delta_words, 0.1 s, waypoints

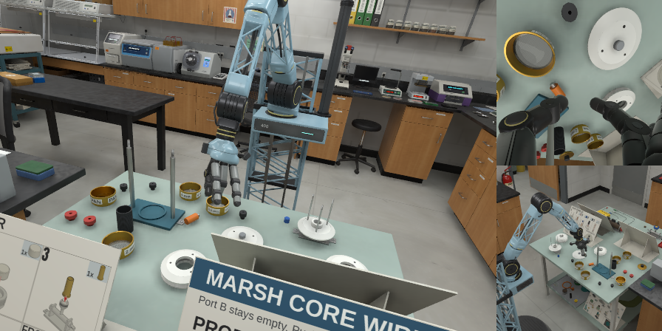R -62 496 821, -14 94 -31, 41 -23 -88, 34, tips 0 -30 176, 30 125 157, 0 28 178, -30 123 159. Base. Camera 619, 5 43 90, 99 -11 0

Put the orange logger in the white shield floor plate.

R left 32 down 17 away 12 tipaway 3 ccw 14 tipleft 6 open 1t500500500i500499500m500500500r500503497 B500500500
